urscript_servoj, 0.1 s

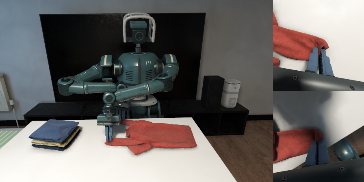R joints 80 39 -97 139 -105 87 -56, 266 -112 864, 1 0 -100, -41 -91 0, 3. L joints 86 -16 -100 63 -105 76 -102, 473 -168 866, 28 -3 -96, -9 -100 0, 6. Torso joints 363. Base. Camera 1196 -48 1373, -94 3 -33, 3 100 -1
servoj([1.4014, 0.6884, -1.6941, 2.4192, -1.8366, 1.5194, -0.9708]) # right
rq_move(247) # right
servoj([1.5051, -0.2803, -1.7451, 1.1041, -1.8410, 1.3339, -1.7811]) # left
rq_move(241) # left
set_torso([0.363])
set_base([0.000, 0.000, 0.0000])

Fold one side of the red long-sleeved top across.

servoj([1.3993, 0.6879, -1.6978, 2.4133, -1.8372, 1.5199, -0.9756]) # right
rq_move(252) # right
servoj([1.4981, -0.2835, -1.7446, 1.0906, -1.8371, 1.3284, -1.7908]) # left
rq_move(253) # left
